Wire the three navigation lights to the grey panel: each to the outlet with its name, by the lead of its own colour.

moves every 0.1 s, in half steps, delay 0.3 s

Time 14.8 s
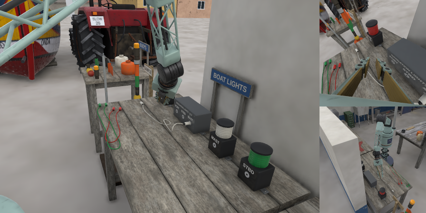C525 R502623535489570571593532482026e484462422

R467514551502464489500
R467514551501466487500
R468514550499466484500
R467514548498468482500
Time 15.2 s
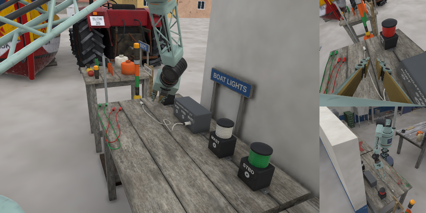C525 R496625544477571566596526505025e484469425

R468518550498468482500
R469518547498470479500
R471520546499470477500
R469522547500476478500
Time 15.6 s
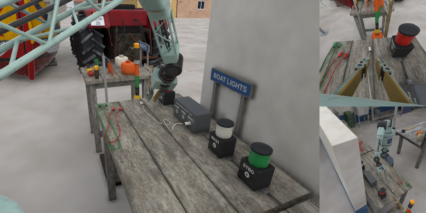C525 R489629556469576557594515531026e480480432

R471528546501482483500
R476528536501488490500
R486522522
R495514511503500498500
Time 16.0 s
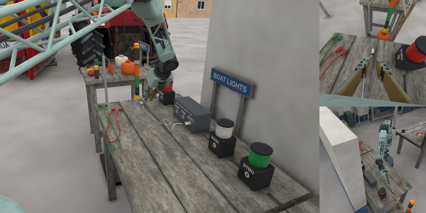C525 R482634565470582549588503548025e474490438

R498510504
R499504503
hold
hold
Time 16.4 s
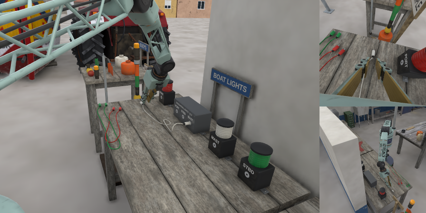C525 R480637568471582549586500551025e473494440

hold
hold
R496500508
R488502518
R477510534
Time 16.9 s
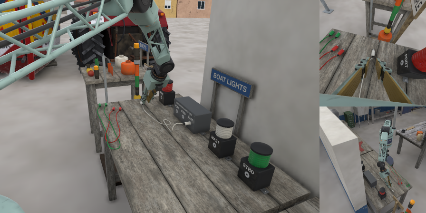C525 R480638568471582550587500550026e472494440

R471516546
R474524544
R481526532
R488524518503502501500
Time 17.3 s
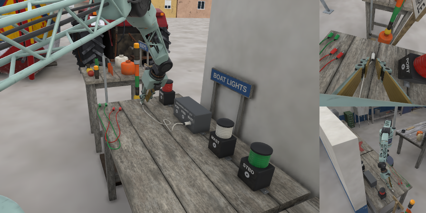C525 R477639573471582549586500550025e471497442

R493520512
R499514506
R501508502
hold
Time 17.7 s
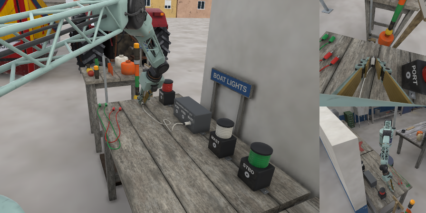C525 R473644579471582549587500550025e467508445

R500500500
hold
R500500500500500500474
R500498500
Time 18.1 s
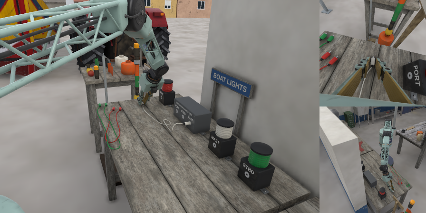C525 R474645579471582550587500550025e467509445

hold
hold
hold
hold
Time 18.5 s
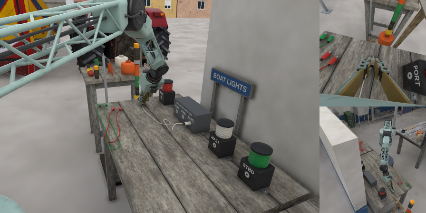C525 R473645580471582550587500550015e467509445

R500488500
R502474496
R510454479499504503500
R517446457497506507500
R527448429496512515500
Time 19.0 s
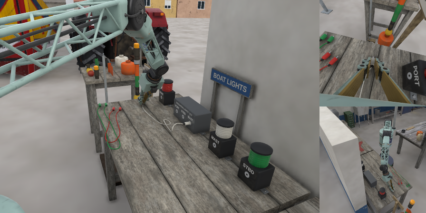C525 R474643579471582550587500550014e467506445

R532460411494518523500
R536474403495522528500
R538480405496524529500
R537486408496526529500
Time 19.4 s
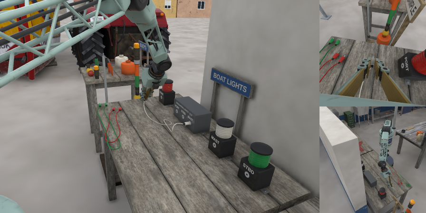C525 R478634569471580552590505542014e470493441

R534488407496528527500
R536488406497530524500
R538490405496530522500
R538494405496532519500
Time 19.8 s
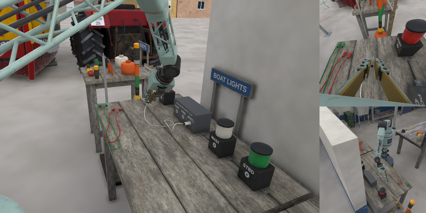C525 R487629547467573559594525521014e482476430

R538494405497534517500
R537496401494534513500
R540498401493536512500
R540500401492536510500
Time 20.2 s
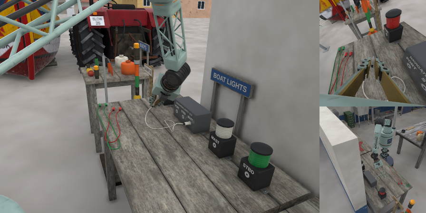C525 R494627530472570566593537501014e488468423

R541500400492538506500
R542500397492536503500
R544502396490538499500
R545506395487538499500
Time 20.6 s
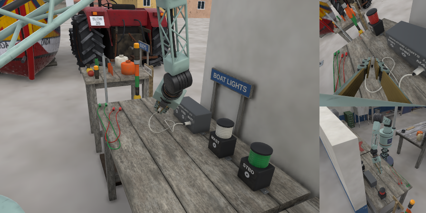C525 R502627510484570570587544476014e493459415

R544508396485538496500
R545508395486538493500
R547510394484538491500
R551510393483538489500
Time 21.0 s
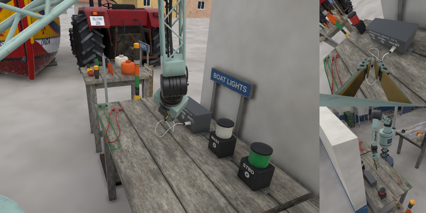C525 R511627488502573568577542452014e495451409

R553512395481538489500
R555514398479538487500
R557516402479538487500
R568522414481536486500
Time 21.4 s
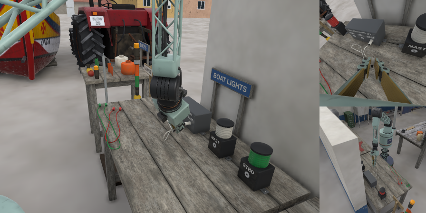C525 R521629465522578558564534431014e495446405

R576526430482532488500
R579526471491526489500
R573520504496518491500
R557512520500510493500
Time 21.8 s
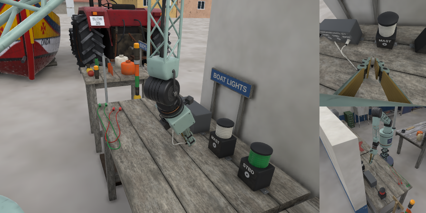C525 R534632446539582542547521415014e495445404

R539504519
R523500513
R514500510
hold
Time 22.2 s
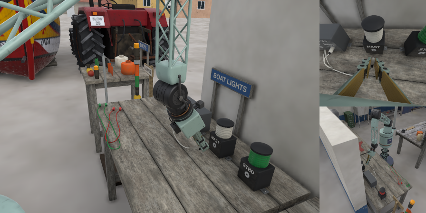C525 R547636445546581535539517409014e499449405

R501500502502500499500
hold
hold
hold
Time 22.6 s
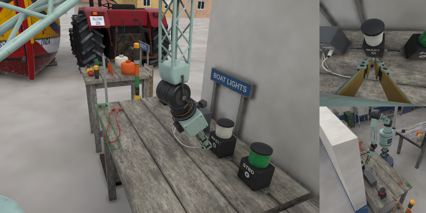C525 R549636447547581536539517409014e500450404

R507500503
R513500506
R514500507
R513498506
R513498506
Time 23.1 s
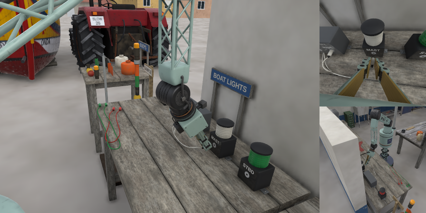C525 R549636447547580536539517409014e500451405

R516500506
R517500508
R520500508
R523500509
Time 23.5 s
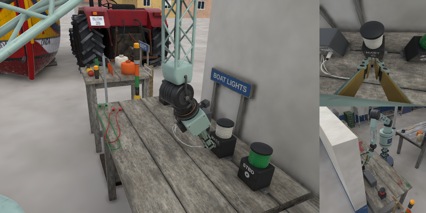C525 R552636448547581536539517409014e502451404

R524500511
R517500508
R517498508
hold
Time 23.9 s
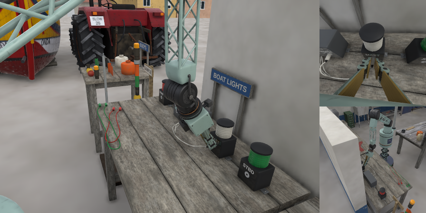C525 R555636449546581535539517409014e503451403

hold
R511500505
R504500502
R500500500
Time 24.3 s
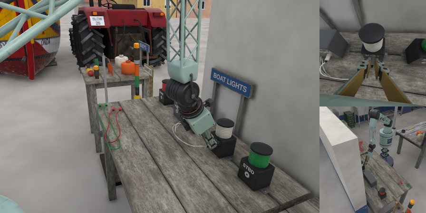C525 R555636449545582535539517409014e503451402

R499500498
R499498498
R499498498500500500511
hold
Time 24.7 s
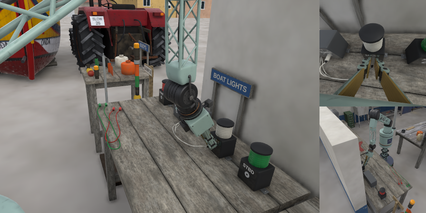C525 R555636449547580536539518410014e503451403

hold
hold
hold
hold
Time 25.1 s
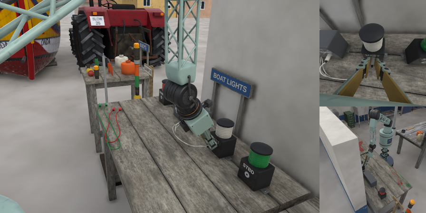C525 R555636449547580536539518410026e503451403

R495490496
R491476494
R476454497500496500500
R460442508502492499500
R437442532503484501500
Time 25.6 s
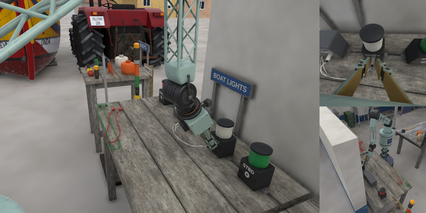C525 R554634449547580536539518410025e502451403

R420456556502476503500
R412476571501472504500
R409484576502470506500
R410492577502468506500
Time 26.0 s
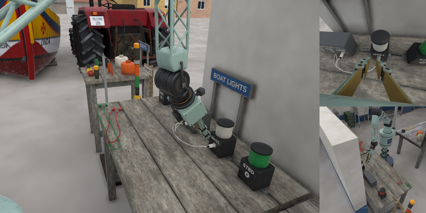C525 R542623454543580542548519414026e493439401

R411496579502466506500
R409500580501466504500
R412504581501466504500
R412506581501466504500
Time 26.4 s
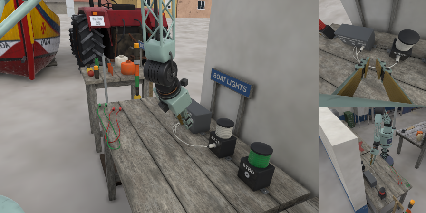C525 R526620467533581549562520424026e485437404

R412508581501466504500
R411510579501466502500
R412510581501466502500
R411512579501466502500
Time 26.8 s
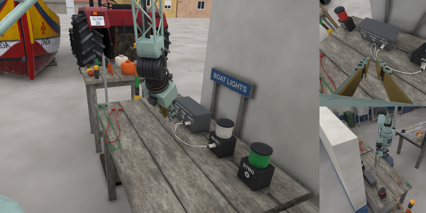C525 R508621484521582554577520440026e477438409

R411512579502466499500
R411516579501466497500
R412516581502468496500
R414516579502468496500
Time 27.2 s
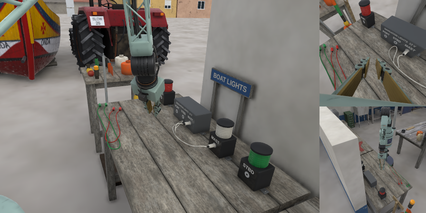C525 R487623502507582556590519461026e467442417

R412518578502468496500
R412520578501468494500
R412520578503468493500
R414524577504470492500
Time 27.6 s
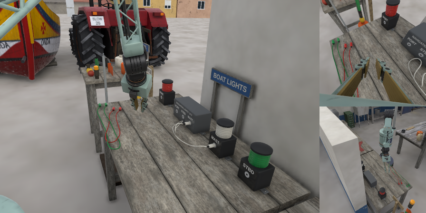C525 R472626516499583556597515479026e460447423

R417528574504474492500
R426528566506478494500
R440526554505484497500
R461524538504490499500
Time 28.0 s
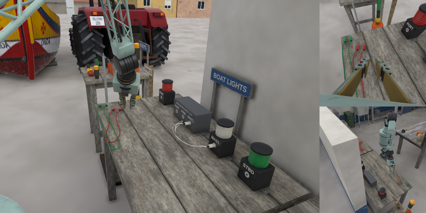C525 R452631533492583555600509502026e447457432

R475520524
R487514513503498501500
R494510506
R499506503
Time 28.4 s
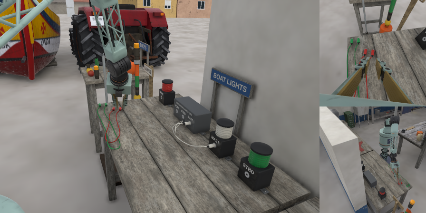C525 R443636542489582556599507510026e443463436

hold
hold
hold
R499500510
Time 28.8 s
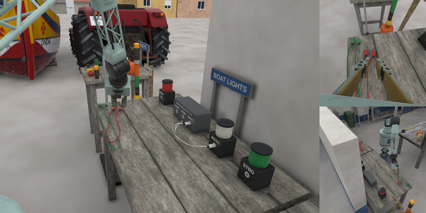C525 R442637543489582556599507510026e442465438

R498502523500502500500
R496510541
R494516552500504500500
R495522549
R496526537
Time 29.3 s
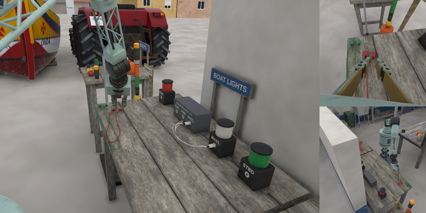C525 R442638545489582556599507510026e442466438

R499522524502502499500
R502520513
R500510507
R499506503
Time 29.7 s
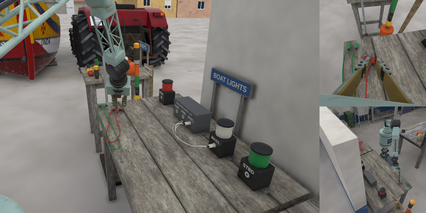C525 R441642554490582556599507508026e440474442

hold
hold
hold
R500500500500500500474
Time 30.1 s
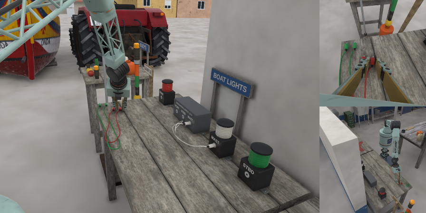C525 R441645555490582556599507507026e439477443

hold
hold
hold
hold
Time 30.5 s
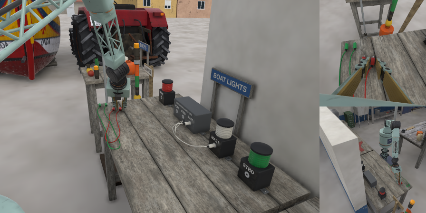C525 R441645555490582557599507507025e439477443

hold
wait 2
R500490500
R502476499501502502500
R506458501502506503500
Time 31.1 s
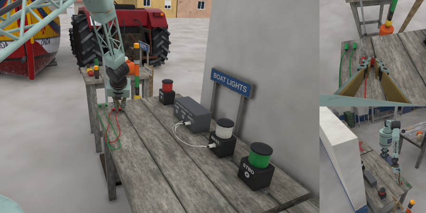C525 R441645555490582556599507507014e439477443

R511446505504514507500
R518448509505522511500
R528458513507528514500
R538468520508532516500
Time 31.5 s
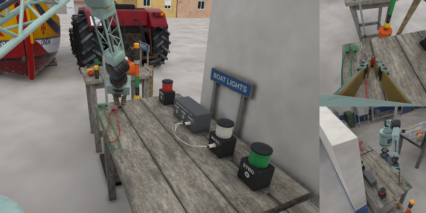C525 R441639556491581558600508505014e439474442

R542474523508534516500
R546480525508534516500
R548486525509534513500
R548492525509534513500
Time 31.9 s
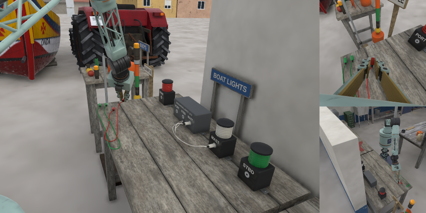C525 R447630559495577563597519485014e441468439

R548496525509534513500
R548500525511534512500
R548504525511534512500
R548508525511534512500
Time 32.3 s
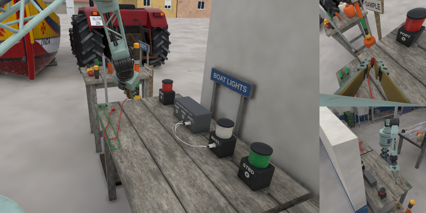C525 R457628564502574568588531464014e443469439

R548512525509536513500
R548514525509536513500
R547516524509536511500
R549518523509534511500
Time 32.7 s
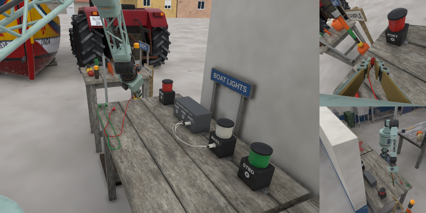C525 R467629569511570570573542446014e445473441

R548522521509534511500
R548520521511536512500
R547520519509534511500
R549516520510528508500
